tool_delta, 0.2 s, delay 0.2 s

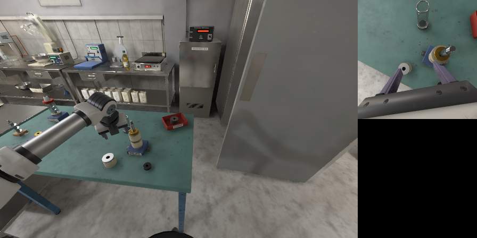R -292 413 444, -21 91 37, 86 -1 50, 79. Base. Camera 599, 0 60 80, 100 0 0

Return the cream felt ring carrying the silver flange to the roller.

R483429550506499487500 B500500500
